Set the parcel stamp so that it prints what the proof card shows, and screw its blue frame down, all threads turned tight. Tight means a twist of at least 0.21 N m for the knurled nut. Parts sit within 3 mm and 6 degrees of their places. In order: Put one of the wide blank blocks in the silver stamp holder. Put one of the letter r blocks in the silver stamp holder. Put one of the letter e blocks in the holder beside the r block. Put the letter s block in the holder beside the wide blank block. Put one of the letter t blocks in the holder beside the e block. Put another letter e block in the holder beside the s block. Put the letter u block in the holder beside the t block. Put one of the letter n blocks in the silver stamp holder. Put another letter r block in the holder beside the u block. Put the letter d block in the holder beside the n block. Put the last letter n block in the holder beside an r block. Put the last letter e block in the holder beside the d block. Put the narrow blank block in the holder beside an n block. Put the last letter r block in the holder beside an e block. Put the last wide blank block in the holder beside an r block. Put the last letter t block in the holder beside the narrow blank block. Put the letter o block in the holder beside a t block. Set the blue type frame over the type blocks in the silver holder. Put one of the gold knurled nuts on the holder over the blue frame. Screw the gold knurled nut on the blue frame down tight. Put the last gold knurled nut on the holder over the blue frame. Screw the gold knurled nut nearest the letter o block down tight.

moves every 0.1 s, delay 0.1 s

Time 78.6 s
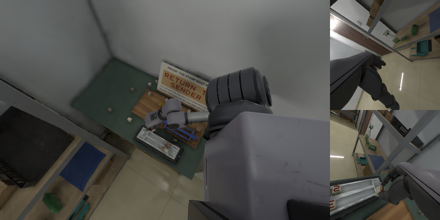C566 R486709313495600499404495473005t514533625i522561625m505545563r488542556l472540551e587637311 L465707169497594466596512526096t515512623i526395624m505394625r484394622l460398603e567644166 E417566

R528513472498471499500
R524513477498477499500
R515513486499485499500
R507513493
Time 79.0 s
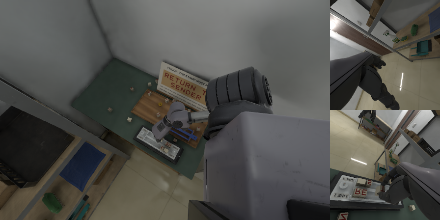C566 R497714301497600497424495436005t515533625i522561625m505545563r488543556l472540551e589635311 L465707169497594466596512526096t515512623i526395624m505394625r484394622l460398603e567644166 E417566

R502508498
R501503500
hold
hold
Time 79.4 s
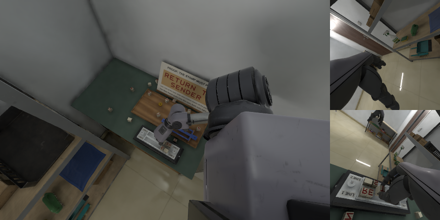C566 R499717299498600496427496431005t515533625i522561625m505545563r488543556l472540551e588636310 L465707169497594466596512526096t515512623i526395624m505394625r484394622l460398603e567644166 E417566

hold
R500502501502500499500
R499505502503501498500
R499510501502501498500
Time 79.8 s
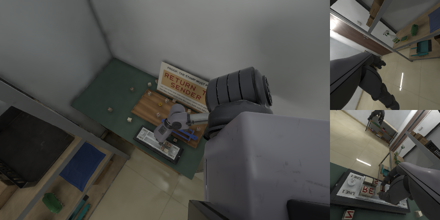C566 R499718299499600498427498431005t515533625i522561625m505545563r488543556l472540551e588636309 L465707169497594466596512526096t515512623i526395624m505394625r484394622l460398603e567644166 E417566

R500513500
R501513500
R501511500
R501508500
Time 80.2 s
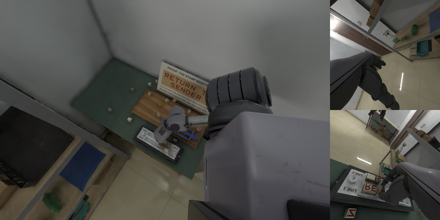C566 R499723300500600499427499432005t515533625i522561625m505545563r488543556l472540551e586639306 L465707169497594466596512526096t515512623i526395624m505394625r484394622l460398603e567644166 E417566

R501506500
R502506500
R502505500
hold
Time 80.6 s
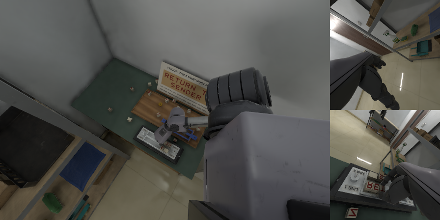C566 R500726299500600499427499432005t515533624i522561625m505545563r488543556l472540551e585640305 L465707169497594466596512526096t515512623i526395624m505394625r484394622l460398603e567644166 E417566

hold
R502501501t502511497i499489497
R502500501t501504499i500496499
Rt500499500i500500499
Ri500500499
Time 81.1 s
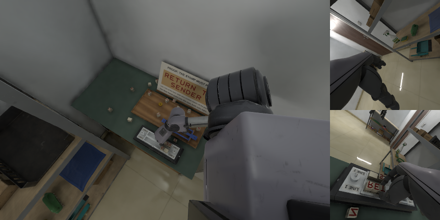C566 R500726300500600499427499432006t515533624i522562626m505545563r488543556l472540551e585639305 L465707169497594466596512526096t515512623i526395624m505394625r484394622l460398603e567644166 E417566

Rt500499500i500500499
R501500501t500499500
Rt500496500i500502500
hold
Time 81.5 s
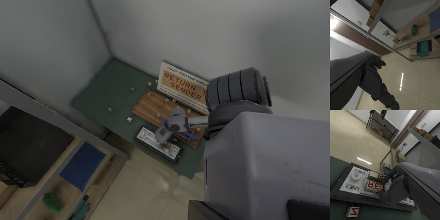C566 R500726300500600499427499432008t514532624i522564625m505545563r488543556l472540551e586639306 L465707169497594466596512526096t515512623i526395624m505394625r484394622l460398603e567644166 E417566

hold
R500499500i500502500
R499493501t500496500i500503500m500499505r500498504l500499504
R498487504500502500500m500499506r500497506l501498505
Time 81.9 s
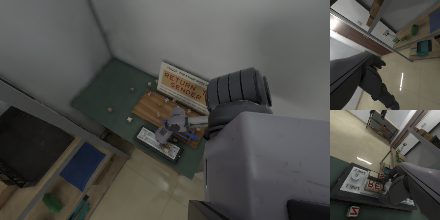C566 R500726300500600499427499432012t514528624i522566625m505545563r488543556l472540551e586639306 L465707169497594466596512526096t515512623i526395624m505394625r484394622l460398603e567644166 E417566

R496488516500506500500t501497500m500501507r500498507l501498506
R495493529500510501500m500500506r500499506l500499504
R493499544499514501500i500499500m500500505r500500504l500500503
R491503552499517501500m500499504r500499503l500500502
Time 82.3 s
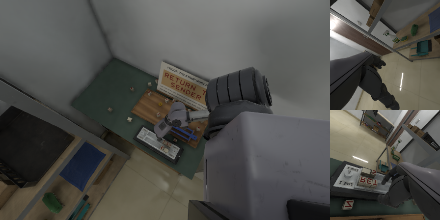C566 R498722309499600499420499440017t515525624i522569625m505544571r489541564l473537558e587636313 L465707169497594466596512526096t515512623i526395624m505394625r484394622l460398603e567644166 E417566

R490503556499518501500
R490503556499518501500
R491504555500518501500
R491504552500518502500
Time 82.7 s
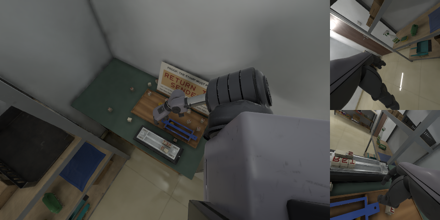C566 R494723333498600497407497464016t515525624i522568625m505544574r489540566l473537559e582629331 L465707169497594466596512526096t515512623i526395624m505394625r484394622l460398603e567644166 E417566

R493507541500514502500
R495511529501510501500
R498512514501505500500
R500511504
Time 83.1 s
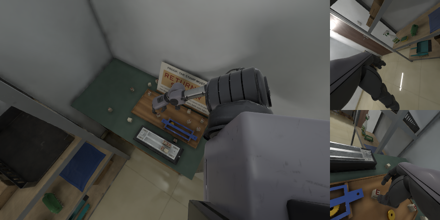C566 R491727349496600497402495482016t515525624i522568625m505544574r489540566l473537559e577629337 L465707169497594466596512526096t515512623i526395624m505394625r484394622l460398603e567644166 E417566

R500507501
hold
hold
hold
hold
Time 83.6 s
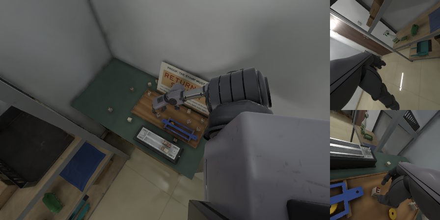C566 R491729349496600498402495482016t515525624i522568625m505544574r489540566l473537559e576630336 L465707169497594466596512526096t515512623i526395624m505394625r484394622l460398603e567644166 E417566

R498507497500501500500
R495514496t500502500
R496516497t500505500i500497500
R498513500
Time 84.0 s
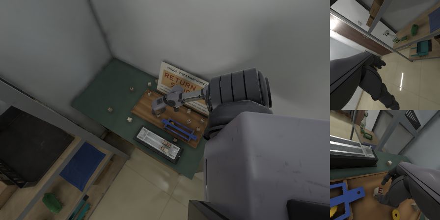C566 R489733348496600498402495483014t515527624i522567625m505544574r489540566l473537559e573634333 L465707169497594466596513526096t515512623i526395624m505394625r484394622l460398603e567644166 E417566

R500508500t500505500i500496500
Rt500504500i500496500
R500500500t500504500
Rt500504500i500496500
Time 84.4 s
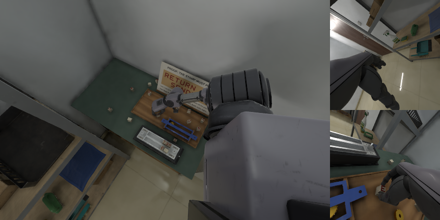C566 R489736348496600498402495483007t515531624i522563625m505544574r489540566l473537559e572636332 L465707169497594466596512526096t515512623i526395624m505394625r484394622l460398603e567644166 E417566

Rt500503499i500498499
Rt501508497i500492497m500500498r500501498l500500498
R500498500t501513495i499488495m500500497r500500497
R500491500i499487496m500500497l500500497
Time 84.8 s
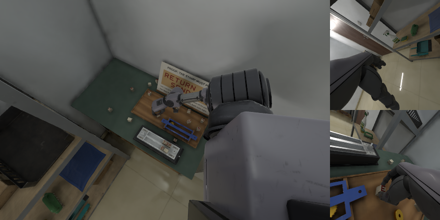C566 R489735348496600498402495483005t515533624i522562625m505544572r489540564l473537558e572635332 L465707169497594466596512526096t515512623i526395624m505394625r484394622l460398603e567644166 E417566

R500481498m500500497r500500497
R501470490500497500500t503512496m500500497r500500497l500500498
R501464478500493500500m500500497l500500498
R502472461500488500500t504512497m500500497r500500497l500500498
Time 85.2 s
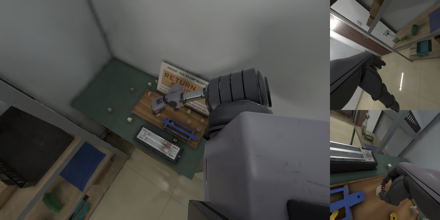C566 R490726345496600498402496480004t514534623i522562625m505544569r489540561l473537556e576631335 L465707169497594466596512526096t515512623i526395624m505394625r484394622l460398603e567644166 E417566

R502482445500483500500
R502490437499481500500m500500497r500501497l500501498
R502492436499481500500
R502492436499480500500m500500497r500501498l500501498
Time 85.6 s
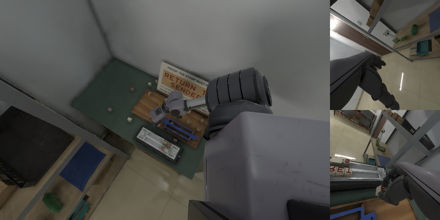C566 R491718322497600497410496457004t515534624i522562625m505544566r488541558l473538553e583631329 L465707169497594466596512526096t515512623i526395624m505394625r484394622l460398603e567644166 E417566

R502493438499481500500
R502494446499483500500
R501497455499486500500m500501499r500502499l500501499
R500503473499491500500
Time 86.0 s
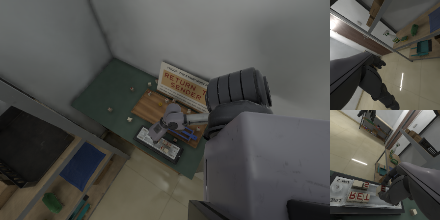C566 R492715298497600496424496435004t515534624i522562625m505544564r488541556l473539552e585639308 L465707169497594466596513526096t515512623i526395624m505394625r484394622l460398603e567644166 E417566

R500508488
R500507498
hold
hold
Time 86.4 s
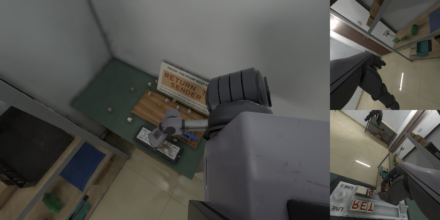C566 R492717293497600496427495431005t515534624i522562625m505545563r488543556l472539551e583642300 L465707169497594466596512526096t515512623i526395624m505394625r484394622l460398603e567644166 E417566

hold
hold
R501506501500500499500
R501512501
R501515500499501499500
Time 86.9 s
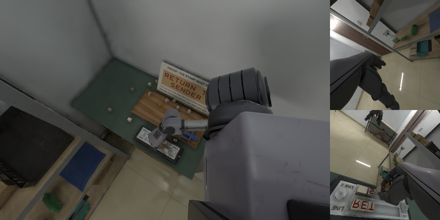C566 R492720293498600495427496431005t515534624i522562625m505545563r488543556l472539551e582643300 L465707169497594466596512526096t515512623i526395624m505394625r484394622l460398603e567644166 E417566

R501514500
R501512500
R501509500
R503506498
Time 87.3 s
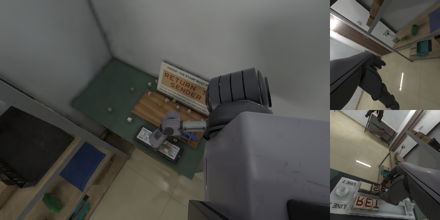C566 R493725293499600495427495432005t515534624i522562625m505545563r488543556l472539551e581644299 L465707169497594466596512526096t515512623i526395624m505394625r484394622l460398603e567644166 E417566

R504505497
hold
R501501499
hold
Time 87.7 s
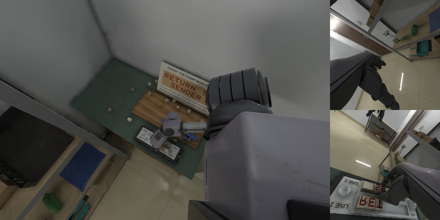C566 R494726292499600495427495432005t514533624i522561625m505545563r488543556l472539551e581644298 L465707170497594466596512526096t515512623i526395624m505394625r484394622l460398603e567644166 E417566

hold
R500500498t503509497i499491497l500501500
Rt501503499i500497499
R500500498t500499500i500501500l500499500
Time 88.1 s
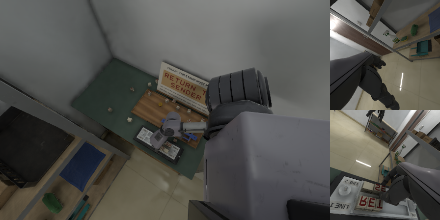C566 R494726292499600495427496432005t514533624i522561625m505545563r488543556l472540551e581644298 L465707170497594466596512526096t515512623i526395624m505394625r484394622l460398603e567644166 E417566

Rl500499500
Ri500501500
Rt501500500i500502500
Rt500499500i500502500
